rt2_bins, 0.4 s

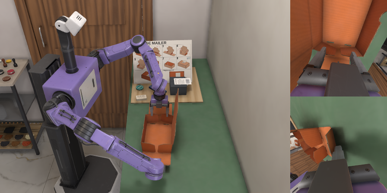R 576 -257 829, -11 65 -75, 13 -74 -66, 0. L 512 91 887, 0 1 -100, -99 -15 0, 80. Base. Camera 804 -1181 2000, -23 77 -60, 96 26 -3

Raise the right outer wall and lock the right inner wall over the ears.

0 125 143 141 154 133 128 133 128 128 128 128 128 128 37 128 128 128
